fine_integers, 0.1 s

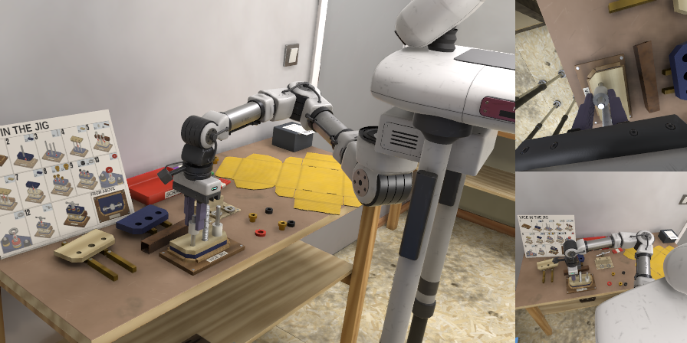R 616 170 921, 0 1 -100, 99 -17 0, 24. Base. Camera -76 1175 1547, 44 -82 -37, -86 -50 9
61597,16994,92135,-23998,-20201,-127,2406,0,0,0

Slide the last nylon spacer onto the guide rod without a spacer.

61595,16992,89950,-24002,-20195,-144,34,1,0,0
